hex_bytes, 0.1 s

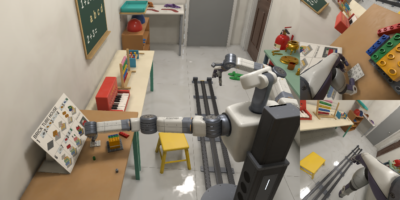R 458 842 1482, 0 100 0, -18 0 98, 96, tips 15 -12 123, 21 106 124, 4 106 125, -13 107 122, -28 104 102. L -374 1051 1101, -14 99 -1, 16 1 -99, 27, tips 16 -18 106, 16 -76 107, 7 -44 75, -10 -40 66, -22 -39 60. Base. Camera 1076, -1 56 83, 100 2 0

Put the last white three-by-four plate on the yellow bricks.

8008008008008008000008008008008008008008008008008008008008008008008008008007FF80380CB74800800800800800800800800800800800800800800800800800800
